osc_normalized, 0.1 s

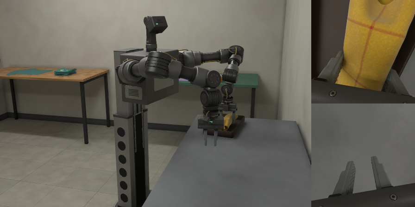R 560 -306 931, 0 0 -100, -91 -41 -1, 30. L 416 275 845, 1 0 -100, 99 13 1, 63. Base. Camera 1121 -1597 1487, -53 81 -26, 84 54 -2

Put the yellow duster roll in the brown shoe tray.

[0.000, 0.000, 0.000, 0.000, 0.000, 0.000, 0.45, -0.033, -0.006, -0.015, 0.000, 0.000, 0.000, 0.02, 0.000, 0.000, 0.000]
